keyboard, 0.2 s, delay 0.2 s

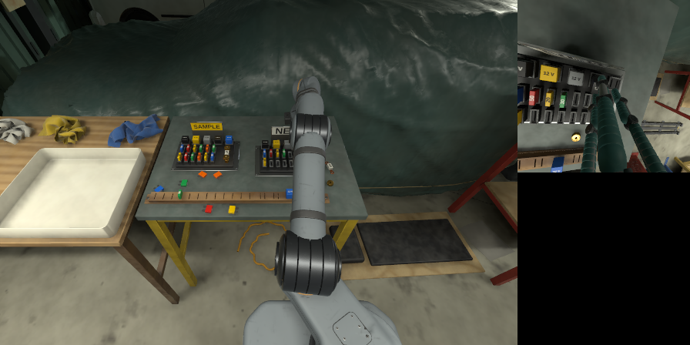R 183 683 776, 12 95 30, 50 -32 80, 33. Base. Head 0 49. Camera 764, 0 75 66, 100 0 0

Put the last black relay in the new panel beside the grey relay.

> a1 f2 s1 x9
